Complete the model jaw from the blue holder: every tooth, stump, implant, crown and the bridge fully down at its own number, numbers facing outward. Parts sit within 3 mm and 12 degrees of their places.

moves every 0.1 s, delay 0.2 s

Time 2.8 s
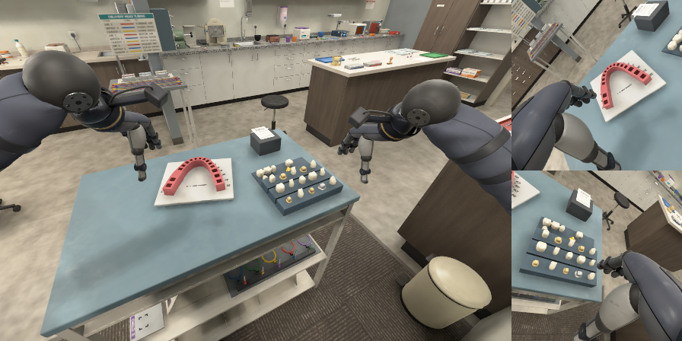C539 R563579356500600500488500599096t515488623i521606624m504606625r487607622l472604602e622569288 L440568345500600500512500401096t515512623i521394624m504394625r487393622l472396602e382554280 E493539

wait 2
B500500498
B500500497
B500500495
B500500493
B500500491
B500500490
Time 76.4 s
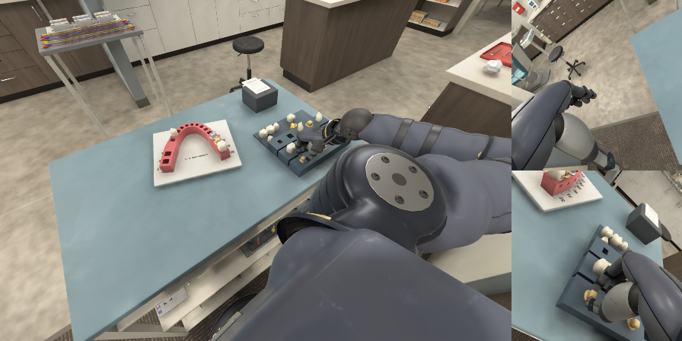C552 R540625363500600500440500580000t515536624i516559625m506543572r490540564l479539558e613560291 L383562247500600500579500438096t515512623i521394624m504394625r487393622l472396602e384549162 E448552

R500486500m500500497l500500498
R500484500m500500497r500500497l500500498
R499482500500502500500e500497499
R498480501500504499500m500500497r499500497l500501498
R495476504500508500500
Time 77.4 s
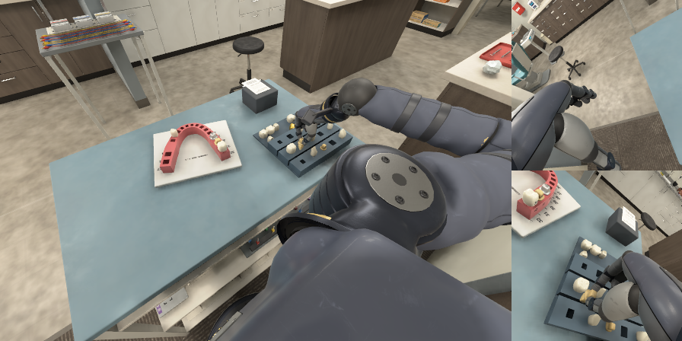C552 R534607367500600500454500589000t515537624i516559625m507544564r490541557l479540552e611558298 L383562247500600500579500438096t515512623i521394624m504394625r487393622l472396602e384550162 E448552

R457498530500517499500e462494565
R457499529500517500500r500502499
R456499528501517500500
R456500525501518500500
R457500521500518500500
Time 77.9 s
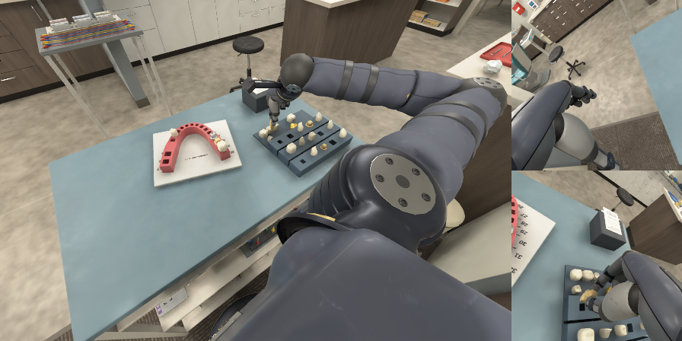C552 R511602383500600499485501599000t515537624i516559625m507545562r490542556l478541551e593554333 L383562247500600500579500438096t515512623i521394624m504394625r487393622l472396602e384550161 E448552

R458500516500518500500
R460500511501518500500
R462499508501518500500
R463499504500518500500
R463500502500518500500e448493512
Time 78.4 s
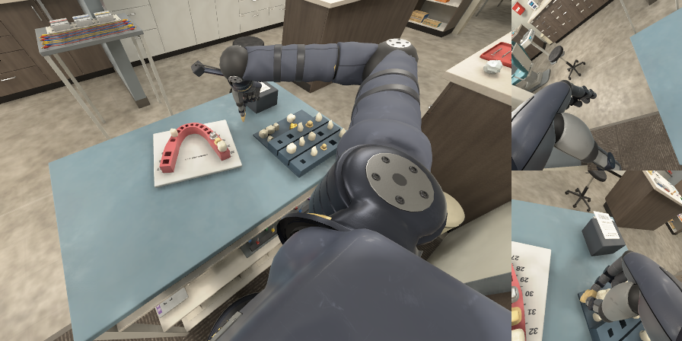C552 R488602393500600500520500598000t515537624i516559625m507545562r490543556l478541551e563548355 L383562247500600500579500438096t515512623i521394624m504394625r487393622l472396602e384550161 E448552

R464500502500518500500
R464500503500518499500
R465503504500517499500
R467505506501516500500
R473510506501513500500
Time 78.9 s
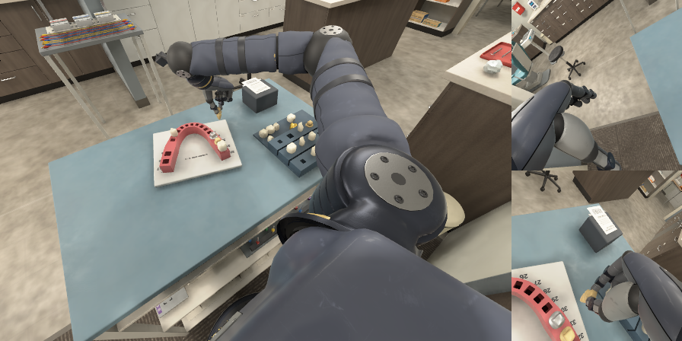C552 R467602395500600499553501585000t515537624i516559625m507545562r490543556l478541551e533545361 L383562247500600500579500438096t515512623i521394624m504394625r487393622l472396602e384549162 E448552

R480514506500510500500
R490519504
R497520501501501501500
R501517500e500506500
R501513500e499502500
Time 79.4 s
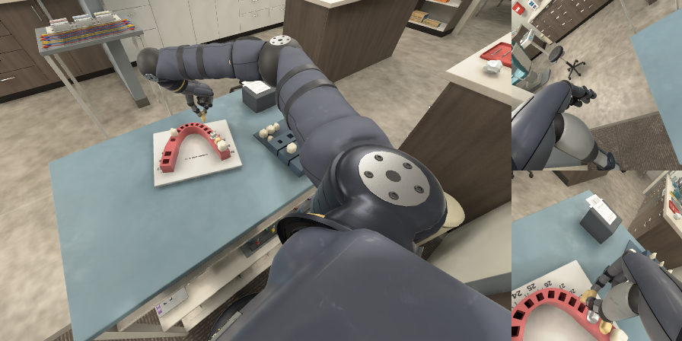C552 R454609398501600499570500571000t515537624i516559625m507545562r490543556l478541551e513550359 L383562247500600500579500438096t515512623i521394624m504394625r487393622l472396602e385549162 E448552

R500507500500500500500
hold
hold
hold
hold
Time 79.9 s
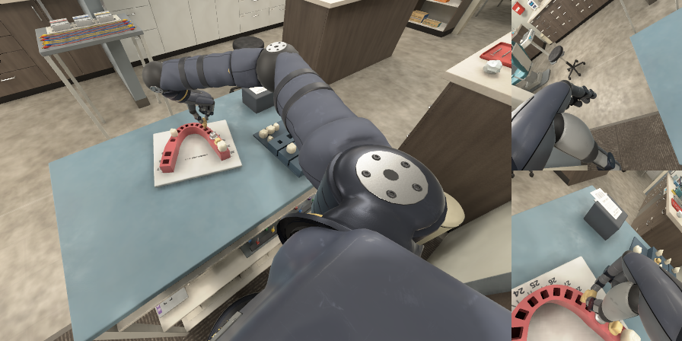C552 R454615398500600500570500571000t515537624i516559625m507545562r490543556l478541551e513552359 L383562247500600500579500438096t515512623i521394624m504394625r487393622l472396602e385550161 E448552

hold
R500501499t502516494i502485494
R500504499i503484494
R500505499t502517494
R500505500
R500505500
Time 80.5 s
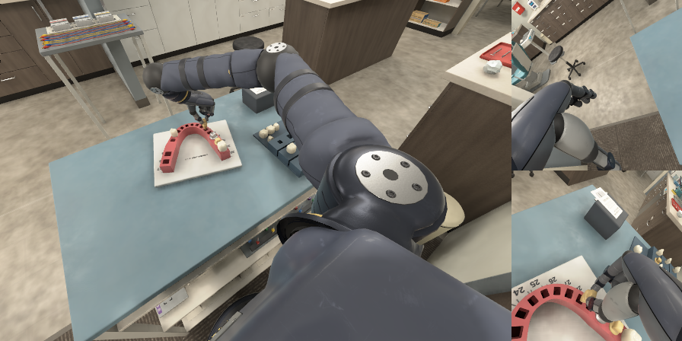C552 R454616398500600500570500571000t515537624i516559625m507545562r490543556l478541551e513552359 L383562247500600500579500438096t515512623i521394624m504394625r487393622l472396602e384550161 E448552

R500506500
R500506500
R500505500
R500505500
R500505500
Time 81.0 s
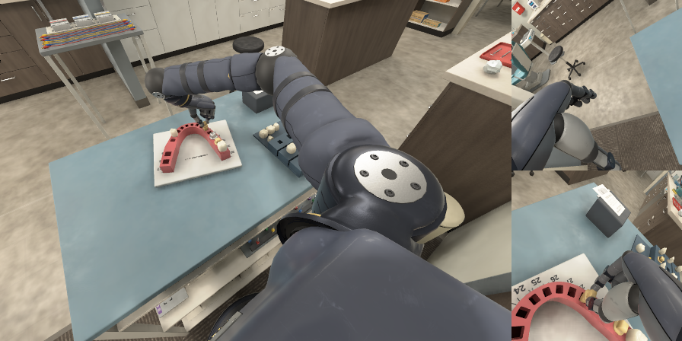C552 R454619398500600500570500571000t515537624i516559625m507545562r490543556l478541551e512553358 L383562247500600500579500438096t515512623i521394624m504394625r487393622l472396602e384550161 E448552

R500505500
R500505499
R500506499
R500506500
R500504500
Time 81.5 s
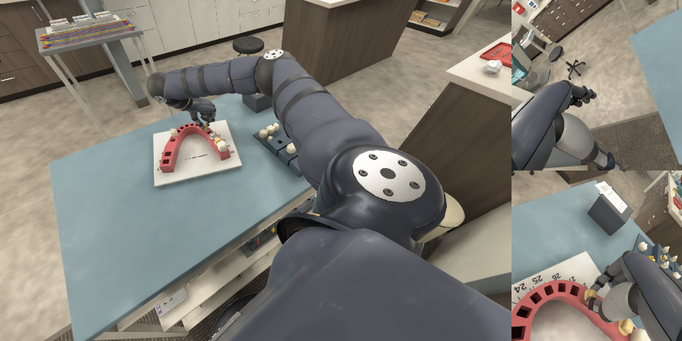C552 R454622398500600500570500571000t515537624i516559625m507545562r490543556l478541551e512555358 L383562247500600500579500438096t515512623i521394624m504394625r487393622l472396602e384550161 E448552

hold
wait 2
Rt502508497i501492497
Rt500501500i500500501
Rt500499500i500502500
Rt500498500i500503500
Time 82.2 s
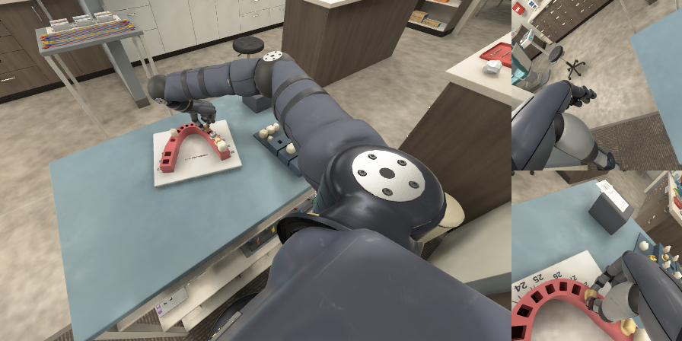C552 R454623398500600500570500571001t515536624i516559625m507545562r490543556l478541551e511556358 L383562247500600500579500438096t515512623i521394624m504394625r487393622l472396602e384550162 E448552

Rt500496500i500503499
Rt500490500i499508500m500500502r500499502l500499501
R500500500t500484500i499514500m500499507r500497503l500498505
Rt500488500i499510500m500498508r500498506l500499504
Rm500499507r500499504l500499503
Rm499500505l501499504
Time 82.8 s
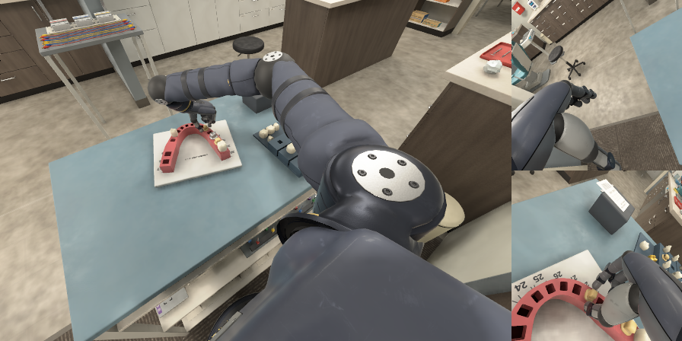C552 R454623398500600500570500571015t515526625i516568625m507544565r490542557l478540552e511556358 L383562247500600500579500438096t515512623i521394624m504394625r487393622l472396602e384550161 E448552

Rm499501504r500500502l501499504
Rr500500502l501500504
R500497500r500500502
R500492500r500500502
R500488500r500500502
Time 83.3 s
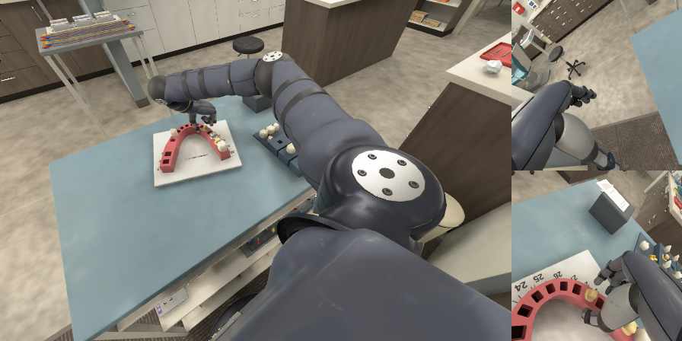C552 R454623398500600500570500571024t515520624i515574625m506544574r490541563l479539559e511556358 L383562247500600500579500438096t515512623i521394624m504394625r487393622l472396602e384550161 E448552

R501486500r500500502
R504483500
R509479499
R519479498
R531484498e533489505 Le499500500
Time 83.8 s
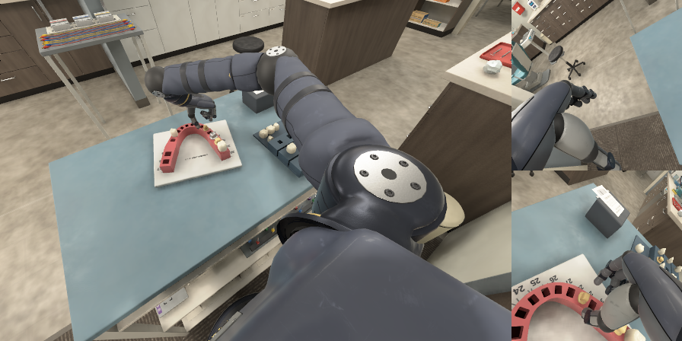C552 R455617398500600500570500571024t515520625i515574625m506544574r490540565l479539560e513553359 L383562247500600500579500438096t515512623i521394624m504394625r487393622l472396602e385550161 E448552

R541489497e541491504
R547495496e547496502
R550499496e549500499
R550500496e550499495
R549500495499499500500
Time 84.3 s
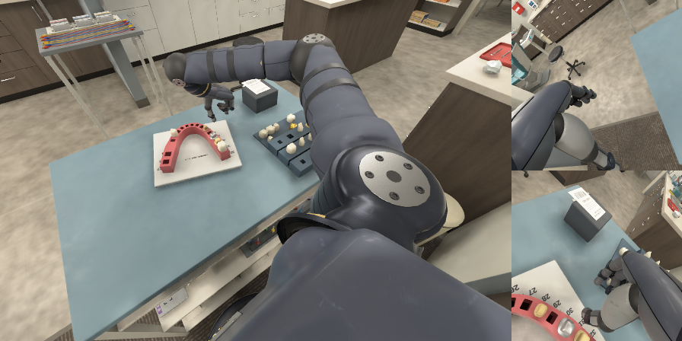C552 R473609397500600500570500571024t515520625i515574625m506544574r490541566l479539560e533549361 L383562247500600500579500438096t515512623i521394624m504394625r487393622l472396602e384550162 E448552

R549500495
R549502496
R548506496
R541513497
R530521497500500499500
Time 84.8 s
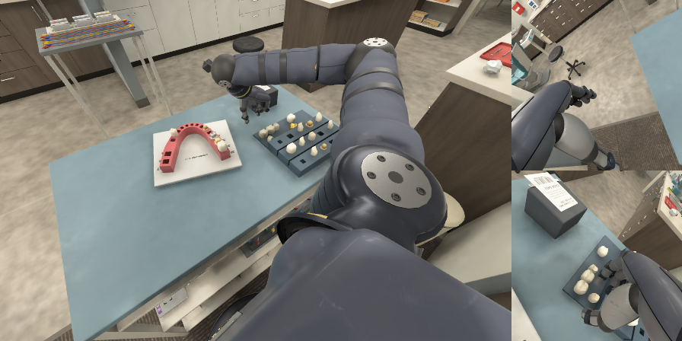C552 R501609394500600500569501572024t515520625i515574625m506544574r490541566l479539560e560549356 L383562247500600500579500438096t515512623i521394624m504394625r487393622l472396602e384550162 E448552

R518525499
R508524500
R502520500
R500515499
R500509499
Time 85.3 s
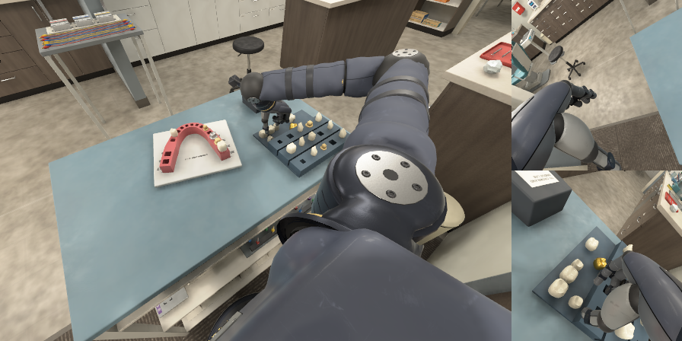C552 R515620393500600500569500572024t515520625i515574625m506544574r490541566l479539560e572552351 L383562247500600500579500438096t515512623i521394624m504394625r487393622l472396602e384550162 E448552

R500504500
hold
hold
hold
R500504500t500505500i500496500
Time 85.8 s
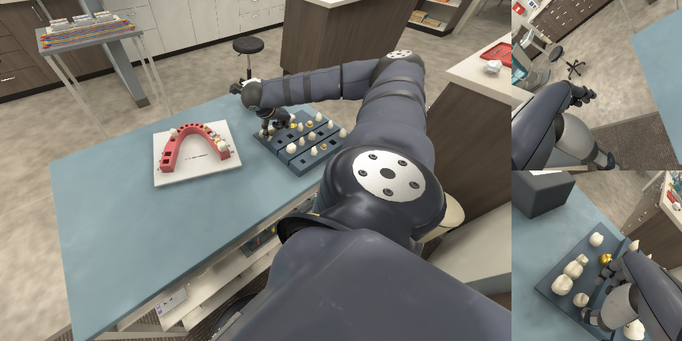C552 R515625393500600500569500572024t515520625i515574625m506544574r490541566l479539560e571552351 L383562247500600500579500438096t515512623i521394624m504394625r487393622l472396602e384550162 E448552

R500510499
R500514499t500505500i500496500
R500514500t500505500i500496500
R500513500t500504500i500496500
R500511500t500504500i500496500
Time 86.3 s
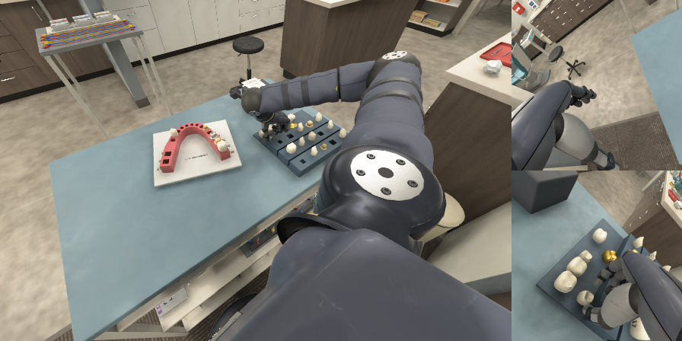C552 R515630393500600500569500572017t515525624i515570625m506544574r490541566l479539560e570553352 L383562247500600500579500438096t515512623i521394624m504394625r487393622l472396602e384550162 E448552

R500507500t500504500i500496500
Rt500505500i500496500
Ri500496500
Rt500505500i500495500
Rt500502499i500498499
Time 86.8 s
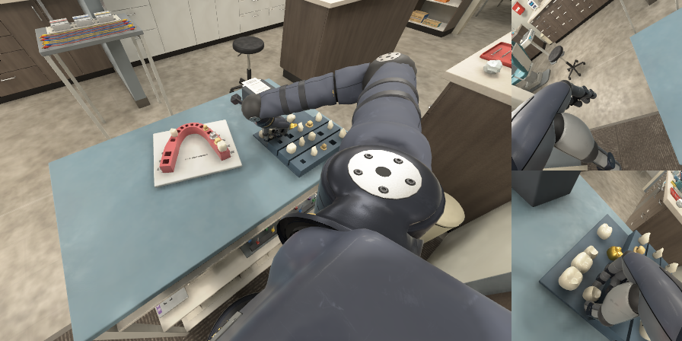C552 R515634393500600500569500572008t515531625i516565625m506544574r490541566l479539560e568554352 L383562247500600500579500438096t515512623i521394624m504394625r487393622l472396602e384550162 E448552

Rt500507498i500493498m500500499r500500499l500500499
Rt501513496i502488496m500500497r500500497l500500497
Rt501514495i502487496l501500497
R500499500t501515496i502486496m500500497r500500497
R500494500m500500497r500500497l501501498
R500489500m500500497l500500498
